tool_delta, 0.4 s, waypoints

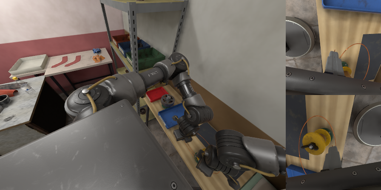R 303 593 85, 18 98 11, -68 21 -70, 0. L 248 615 206, 20 98 4, 95 -21 21, 0. Base. Camera 1532, 0 73 68, 100 0 0

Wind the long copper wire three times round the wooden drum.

R495507528500499498501 L508491530499496498501 B500500500
